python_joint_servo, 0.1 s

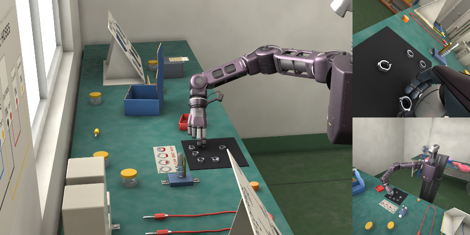R joints 84 49 -101 72 130 -66 -85, 514 -209 16, 0 0 -100, -8 100 0, 31, tips 13 17 105, 20 61 106, 5 61 106, -8 34 55, -18 33 50. Torso joints 565. Base. Camera 332 1583 819, 14 -92 -37, -99 -14 -2
arm.servo_j([1.463, 0.852, -1.764, 1.254, 2.262, -1.152, -1.490])
arm.gripper.move(0.031)
arm.move_thumb(0.013, 0.017, 0.105)
arm.move_index(0.020, 0.061, 0.106)
arm.move_middle(0.005, 0.061, 0.106)
arm.move_ring(-0.008, 0.034, 0.055)
arm.move_little(-0.018, 0.033, 0.050)
torso.move(0.565)
base.move(0.000, 0.000, 0.000)

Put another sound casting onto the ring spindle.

arm.servo_j([1.462, 0.851, -1.769, 1.256, 2.256, -1.144, -1.477])
arm.gripper.move(0.030)
arm.move_thumb(0.013, 0.018, 0.104)
arm.move_middle(0.005, 0.060, 0.105)
arm.move_ring(-0.008, 0.033, 0.055)
arm.move_little(-0.017, 0.033, 0.050)
